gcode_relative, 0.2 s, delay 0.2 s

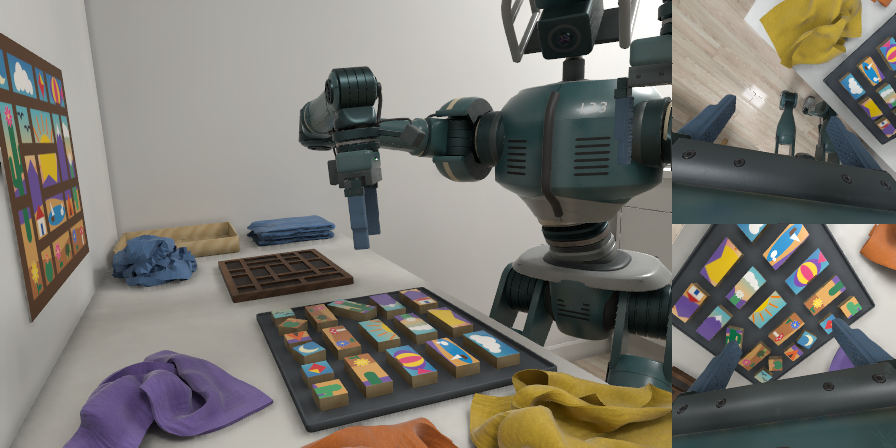R 487 -140 188, 0 9 -100, 86 50 4, 110. L 403 234 294, 0 0 -100, 0 -100 0, 110. Base. Camera 1042 314 338, -72 -67 -18, -67 74 -6

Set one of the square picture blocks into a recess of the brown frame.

T1 G91 G1 X24.2 Y-19.2 Z-30.4 A-1.8 B0.8 C-13.6 S110.0
